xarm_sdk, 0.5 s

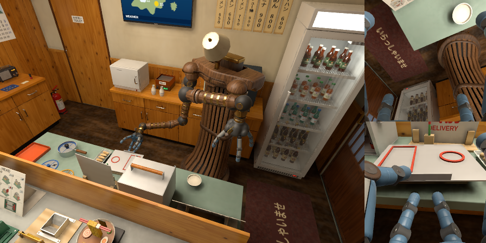R 729 -307 50, 82 56 -15, 31 -64 -70, 58, tips 0 -45 179, 110 0 179, 0 33 190, -32 4 189. L 485 519 543, -1 0 -100, 77 -64 0, 195, tips 0 110 179, 110 0 179, 0 -110 179, -110 0 179. Base. Camera 1279 912 1319, -56 -58 -60, -74 68 3
right.set_servo_cartesian([728.8, -306.5, 49.9, -101.9, -44.3, -47.2])
right.set_gripper_position(253)
right.move_thumb(0.0, -44.8, 178.9)
right.move_index(109.8, 0.1, 178.9)
right.move_middle(-0.4, 32.9, 189.8)
right.move_ring(-32.0, 3.7, 189.5)
left.set_servo_cartesian([485.0, 519.4, 542.9, -179.8, 0.4, 50.2])
left.set_gripper_position(850)
left.move_thumb(0.0, 109.7, 178.9)
left.move_index(109.7, 0.0, 178.8)
left.move_middle(0.0, -109.8, 178.8)
left.move_ring(-109.8, 0.0, 178.8)
base.move(0.0, 0.0, 0.0)

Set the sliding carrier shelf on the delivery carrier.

right.set_servo_cartesian([799.0, -259.5, 51.6, -102.0, -44.3, -47.3])
right.set_gripper_position(252)
right.move_thumb(0.0, -44.9, 178.9)
right.move_index(109.4, 0.1, 178.5)
right.move_middle(-0.4, 32.2, 189.3)
right.move_ring(-31.6, 3.6, 189.4)
left.set_servo_cartesian([485.1, 519.7, 542.7, -179.8, 0.4, 50.2])
base.move(0.1, 0.0, 0.0)
